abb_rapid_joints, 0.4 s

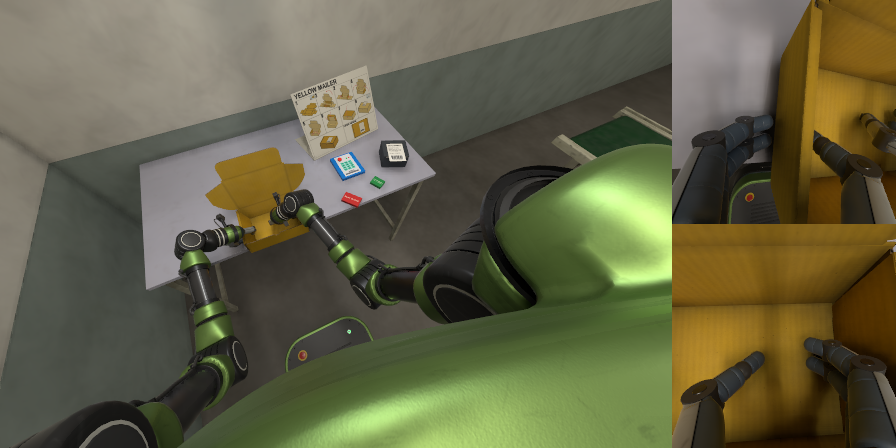R joints -16 13 86 31 -69 90, 623 -38 22, 44 -6 -90, 2 -100 8, 43, tips 0 -30 145, 12 30 146, -12 31 146. L joints 4 9 88 57 -82 78, 601 128 31, 37 -25 -90, -2 -97 26, 30, tips 0 26 145, 12 -20 145, -12 -21 145. Torso joints 611. Base. Camera 91 -27 820, 45 -21 -87, -42 -91 0
T_ROB_R: MoveAbsJ [-15.7,12.6,85.6,31.2,-68.7,90.3], vmax, fine, tool0;
T_ROB_R: g_MoveTo 43.0;
T_ROB_R: Set_thumb [0.0,-29.7,144.7];
T_ROB_R: Set_index [11.5,29.7,146.4];
T_ROB_R: Set_middle [-11.5,31.2,146.0];
T_ROB_L: MoveAbsJ [4.0,9.1,87.9,56.7,-81.6,78.3], vmax, fine, tool0;
T_ROB_L: g_MoveTo 29.7;
T_ROB_L: Set_thumb [0.0,26.4,145.1];
T_ROB_L: Set_index [11.5,-20.2,145.1];
T_ROB_L: Set_middle [-11.5,-20.5,145.1];
Set_torso [611.4];
Set_base [0.0,0.0,0.0];

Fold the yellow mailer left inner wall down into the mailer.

T_ROB_R: MoveAbsJ [-15.8,12.6,83.8,31.2,-68.0,89.8], vmax, fine, tool0;
T_ROB_R: g_MoveTo 43.8;
T_ROB_R: Set_thumb [0.0,-31.2,145.5];
T_ROB_R: Set_index [11.5,30.0,146.4];
T_ROB_R: Set_middle [-11.5,29.7,146.7];
T_ROB_L: MoveAbsJ [-1.4,9.1,89.2,43.3,-79.3,81.3], vmax, fine, tool0;
T_ROB_L: g_MoveTo 9.1;
T_ROB_L: Set_thumb [0.0,13.4,141.7];
T_ROB_L: Set_index [11.5,-15.1,143.8];
T_ROB_L: Set_middle [-11.5,-14.4,143.8];
Set_base [0.0,-0.1,0.0];
